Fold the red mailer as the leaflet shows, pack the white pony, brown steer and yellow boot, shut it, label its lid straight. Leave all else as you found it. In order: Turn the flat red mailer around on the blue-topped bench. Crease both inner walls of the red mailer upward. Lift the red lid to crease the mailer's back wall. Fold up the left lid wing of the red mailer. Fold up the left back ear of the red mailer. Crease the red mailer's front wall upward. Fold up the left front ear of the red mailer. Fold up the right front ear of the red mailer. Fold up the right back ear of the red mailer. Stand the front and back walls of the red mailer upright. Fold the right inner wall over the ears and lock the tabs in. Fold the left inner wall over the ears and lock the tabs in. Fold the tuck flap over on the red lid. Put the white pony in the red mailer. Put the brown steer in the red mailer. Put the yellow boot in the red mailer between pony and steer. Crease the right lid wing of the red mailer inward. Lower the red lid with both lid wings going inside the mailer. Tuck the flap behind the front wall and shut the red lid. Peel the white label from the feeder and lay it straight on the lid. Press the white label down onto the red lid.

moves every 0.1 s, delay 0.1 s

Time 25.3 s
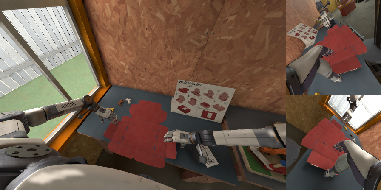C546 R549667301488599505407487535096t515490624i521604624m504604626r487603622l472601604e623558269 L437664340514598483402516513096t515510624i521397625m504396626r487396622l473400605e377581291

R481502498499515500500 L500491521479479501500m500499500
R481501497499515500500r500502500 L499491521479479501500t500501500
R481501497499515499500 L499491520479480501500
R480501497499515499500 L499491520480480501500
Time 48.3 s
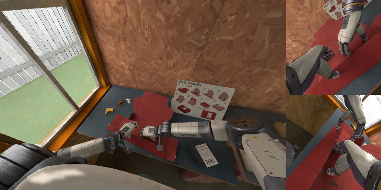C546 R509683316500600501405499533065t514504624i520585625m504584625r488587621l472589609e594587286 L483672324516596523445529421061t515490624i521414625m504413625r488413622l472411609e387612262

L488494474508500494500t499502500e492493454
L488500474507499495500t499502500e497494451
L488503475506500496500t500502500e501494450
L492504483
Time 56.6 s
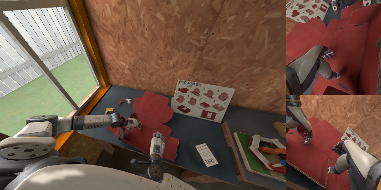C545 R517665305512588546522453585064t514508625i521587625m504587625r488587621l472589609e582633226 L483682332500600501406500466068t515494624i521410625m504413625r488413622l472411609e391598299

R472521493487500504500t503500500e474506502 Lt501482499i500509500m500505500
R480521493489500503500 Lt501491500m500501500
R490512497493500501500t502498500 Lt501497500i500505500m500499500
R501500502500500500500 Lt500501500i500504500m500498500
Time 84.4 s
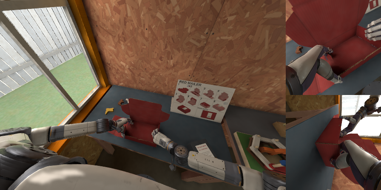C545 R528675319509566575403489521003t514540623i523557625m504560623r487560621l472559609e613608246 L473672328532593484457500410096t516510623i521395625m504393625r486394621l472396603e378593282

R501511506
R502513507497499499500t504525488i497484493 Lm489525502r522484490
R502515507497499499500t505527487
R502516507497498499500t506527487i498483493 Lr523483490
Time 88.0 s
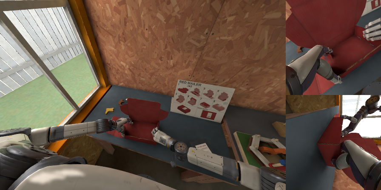C545 R528676323506567574402489517002t509542621i523558625m504560623r488561621l472559609e613607249 L472672329532593485459500409096t515511622i521395625m504392625r486394622l472396603e378593282

Lm495533500
Lr522480488
R502517503495498499500t505513495i498491497m500498499r500498500 L503505499
R502518504493494500500t500499500i500499500m500499500r500499500 L503504499t497498500r522480487
R501519505492493500500t501498500i500502500m500502500r500502500l500502500 L503503499
R501518507495495500500t503499500i501502500r500503500l501502500
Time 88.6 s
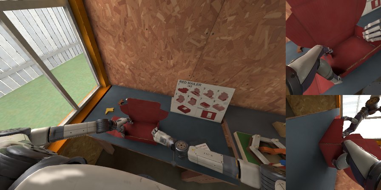C545 R528679323502570571401489513006t506539621i523558626m504560623r488561621l470560610e613606250 L472671329533593485459500409096t516510622i521395625m504393625r486394622l472396603e378593282

R500514506m500502500r500501500
R501515503m500497500r500499500l501501500
R502515502
Rt505507499 Lr522479488
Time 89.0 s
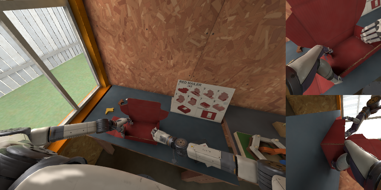C545 R527681324500573568401489511012t506534622i524561626m504562623r488563621l472561610e612605254 L472672329532593485459499409096t516510622i521395625m504393625r486394621l472396603e378593282

R502511503t506508499i500499499 Lt496497500
R503506503t506509498 Lm494532500r522479487
R503502503t507510498m500498499
R503498503t507510498 Lr522478487
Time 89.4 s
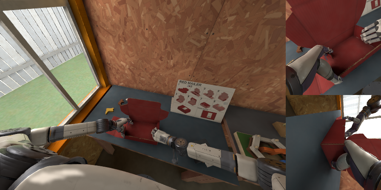C545 R528681323500574567401489511011t507534622i524561625m504560624r488562621l472561609e613604255 L472671328533593485459499409096t516510622i521395625m504393625r486394622l472396603e378593282

R501497502t507511497
R500497501t506512497i499498500
hold
Rt503513496m501497500
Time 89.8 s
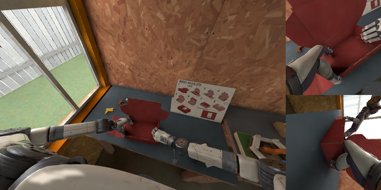C546 R528680323500573569401490511010t512535623i524561625m504560623r488562621l472561609e613603254 L472671328532593484458499409096t516509622i521395625m504393625r486394622l472396603e378593281

Rt501513495 Lm494531501
Rm500497499
Rt500514495
Rt500514495
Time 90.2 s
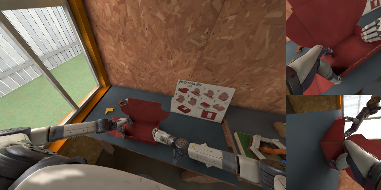C546 R528680323500572569401490511008t512536622i523560625m504559624r488562621l472561609e613604253 L472671328532593484458499409096t516509622i521395625m504393625r486394622l472396603e378593281

Rt499514495
Rt499514494
Rt499515494
hold
Rt499515494
Rt499515493 Lm493531501
Rt498516493
Rt504504500i498498499m500502501r500494500l500496500
R499498501t506515496i497490497m501498500
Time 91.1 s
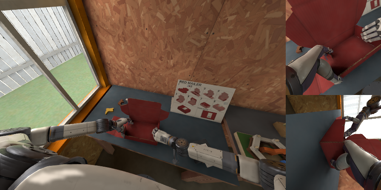C546 R528680323501573569401490512007t511537622i523560625m504559623r488562621l472561609e613603253 L472671328532593484458499409096t516509622i521395625m504393625r486394622l472396603e378593281

R500498501t507529487i498483493m501494498 Lt497498500
Rt507536481i499481492m501492497r501495498
Rt506534481r501495498l500497499
Rt505535481i497482492m500493497l500496499
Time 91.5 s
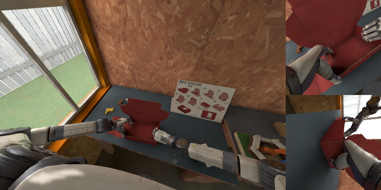C546 R529679323500573569401490511004t513538623i522556624m505557623r487558622l473559610e613603253 L472671328532593484458499409096t515509622i521395625m504393625r486394622l472396603e378593281

Rt504533482i496483493
Rt503531484i496485493
Rt503528486i497486494m500495498r500496499
Rt502526488i498488495m500496498r500497499
Rt502524489l501496499
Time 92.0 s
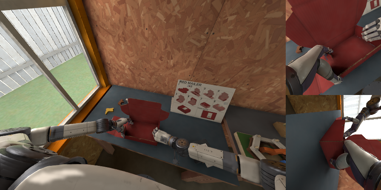C546 R528679323500573569401490511003t513538623i520556625m504557624r488557622l472558610e613603253 L472671328532593484458499409096t515509622i521395625m504393625r486394622l472396603e378593281

Rt502523490i500489496m500496499
Rt501522490i499490496m500497499l501497499
Rt501522491
Rt500521491 Lr522479488
Ri499491497 Lm493530501
hold
Rt500522490
Ri499490496
Lr522478487
Rt499522491
Lr522478486
R499503502t499522490
R499507502501501500500
R499510502
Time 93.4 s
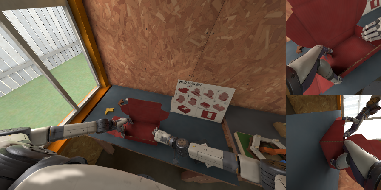C546 R528680323500573569401490511004t512538623i521556625m504557624r488557621l472558609e613603253 L472671328532593484458499409096t515509622i521395625m504393625r486394622l472396603e378593281

R500512501500501500500
R500512501t507524490i499488495m500496499l501498499
Rt508525489i499487494m500496498 Lr522478486
hold
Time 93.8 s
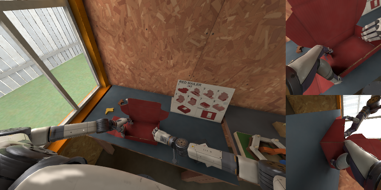C545 R528680324500573569401489512004t510538623i521556625m504557624r488557621l471558610e613604254 L472672329532593484458499409096t515509622i521395625m504393625r486394622l472396603e378593282

Lm492531501
Rt507527487i500486494m500495498
Rt508528487r500496499 Lr523477486
Ri501485494
Rt508529487i501485494
hold
Rt507527488i498486494
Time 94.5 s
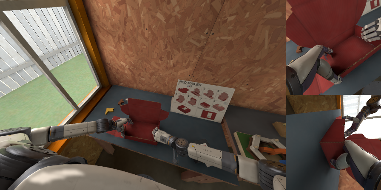C545 R528680324500573568401489512003t511538623i522556624m504557624r487557622l471558609e613604254 L472671329532593484458499409096t515509622i521395625m504393625r486394622l472396603e378593282

hold
Rt507525489i499487495m501496499
hold
Lm493531501
R500512501t505518493i500491496m500497498r501497499l501499500
R500515502t502506498i500497499m500499499r500499500
R499518502501501498500t500499500i500501500m500501500r500501500l500501500
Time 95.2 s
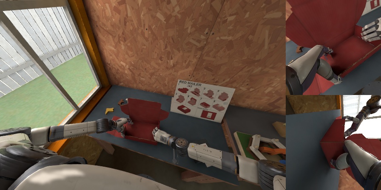C545 R528680324500573568401489512004t511537623i521556625m505557624r487557622l471558609e613604254 L472671328532593484458499409096t515509622i521395625m504393625r486394622l472396603e378593282

Rt500499500i499502500m500502500r500502500l500502500
Rr500502500
hold
R502514502
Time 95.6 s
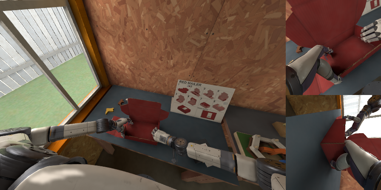C545 R528681324501575567401489513009t509533623i520557624m504558623r487558622l471560609e612604255 L472671328532593484458499409096t515509622i521395625m504393625r486394622l472396603e378593282

Rt503503499
Rt503504499m500499500
Rt504504499
Rt504505499 Lm493532501
hold
Rt504506499
hold
Rt504506499
Rt504507498
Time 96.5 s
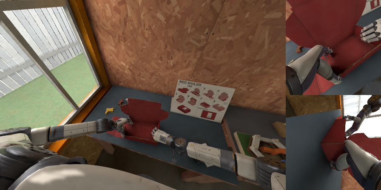C545 R528682324501575566401489513009t510533623i520557624m504558623r487559622l471560609e612604256 L472671328532593484458499409096t515509622i521395625m504393625r486394622l472396603e378593282

hold
hold
Rt504508498
Rt505508498
Rt505509498
hold
Rt505510497
hold
Rt505511497
hold
hold
Rt505512496
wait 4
Rt506512495
hold
Rt506513496
Rt507506500i501502501m500503502l501500500
Rt505505500i501500500m500502501r500497500l501497500
Rt504499502i501503501m500502502r500502500l501503500
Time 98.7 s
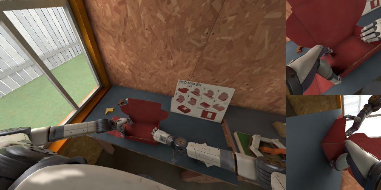C545 R528681324502575566401490514008t511535623i520558625m504558624r487559622l471560609e612603256 L472671328532593484458499409096t515509622i521395625m504393625r486394622l472396603e378593282

Rt504500501m500501500
Rt505500501
Lm493533500
Rt503502500
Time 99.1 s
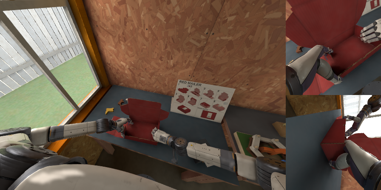C545 R528682323500575566401489513013t515532625i521561626m504560625r487561622l472563609e612604256 L472671328532593484458499409096t515509622i521395625m504393625r486394622l472396603e378593282

Lr523477485
R502513502505500497500
Rt501503499
hold
hold
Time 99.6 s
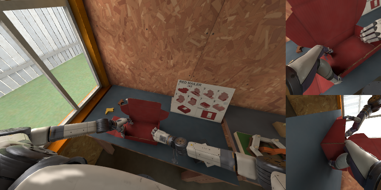C545 R528682323501576566401490512013t516532625i521561626m504560625r487561622l472563609e612603256 L472671328532593484458499409096t515509622i521395625m504393625r486394622l472396603e378593282

Rt500503499 Lr523477486
hold
hold
hold
Rt500504499
Lm494532501
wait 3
Rt500504499
hold
hold
R502515503
R501517503t500505499
R501518503
R502518504 Lm493532501
R502518504
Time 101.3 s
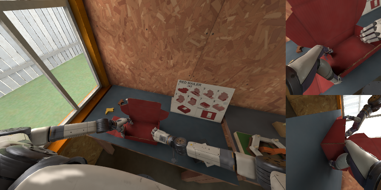C545 R527682324500576565401490513013t515532625i521561626m504561625r487561622l472563609e612603257 L472672329532593484458499409096t515509622i521395625m504393625r486394622l472396603e378593283

hold
Lr523478487
Rt501505498
hold
Rt501506498i500499499
Lr523478486
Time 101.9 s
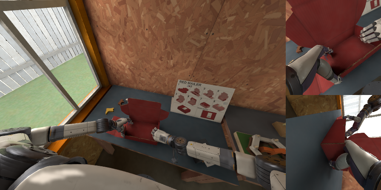C545 R528682324500577564401490513013t514532624i521561625m504561625r487561622l472563609e612603258 L472671329532593484458499409096t515509622i521395625m504392625r486394622l472396603e378593283

Rt502506499
Lm494533500
Ri500501501 Lr523478485
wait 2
Lr523477486
Rt503504499i500503500m500502500r500502500l500502500 L503503500
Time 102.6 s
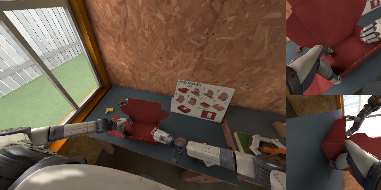C545 R528682324501577564401490513012t514533624i521560625m504561625r487561622l472563609e612603258 L472671329532593484458499409096t515509622i521395625m504393625r486394621l472396603e378593283

R502515504508500497500i500504500
R502511504510500497500t503503499r500502500
R501507505512500497500i500501500
R501504504512500497500
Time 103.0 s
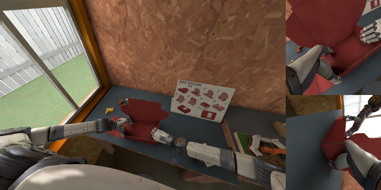C545 R528681324501575566401490513015t516532624i521563625m504562625r487563622l472565609e612603257 L472671328532593484458499409096t515509622i521395625m504393625r486394622l472396603e378593282

R502502503511499498500t500503499i500499500
R503499503509497500500t498503499
R504497502507496501500t497502499
R505494501505496502500
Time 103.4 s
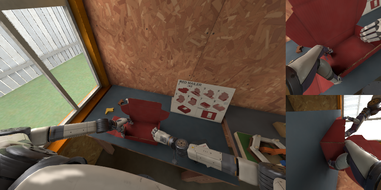C546 R528680324500570571401490511016t518532624i521563625m504562625r487563622l472565609e613606251 L473671328532593484458499409096t515509622i521395625m504393625r486394622l472396603e378593282

R504494500504497502500t496503499 Lm493530501r522476485
Rt496504499
Lm493528501r522475485
Rt496505499
